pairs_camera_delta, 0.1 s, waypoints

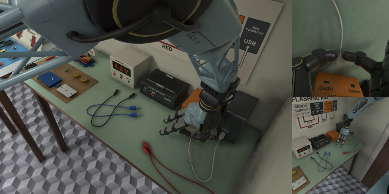R 173 149 791, -14 68 72, -93 -33 13, 8, tips 0 -18 158, 30 106 171, 0 14 160, -30 107 171. Camera 676, 3 -72 -69

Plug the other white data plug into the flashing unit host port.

position x=+0 y=+0 z=+2 rotation rx=+0.0 ry=+0.5 rz=+0.3 grip=-8 thumb thumb_x=+0 thumb_y=+3 thumb_z=-2 index index_x=+0 index_y=+2 index_z=-1 middle middle_x=+0 middle_y=-7 middle_z=-4 ring ring_x=+0 ring_y=-6 ring_z=+3
